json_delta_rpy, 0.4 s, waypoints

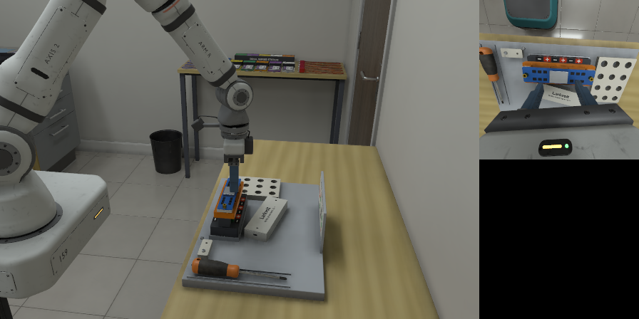R 461 267 942, 0 -1 -100, -15 99 -1, 63. Base. Camera 613 -664 1440, -13 90 -42, 99 15 0

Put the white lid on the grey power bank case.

{"arm": {"position": {"x": 32.9, "y": 5.0, "z": -7.0}, "rotation": {"roll": 0.0, "pitch": 0.2, "yaw": 25.6}, "grip": 0.63}}
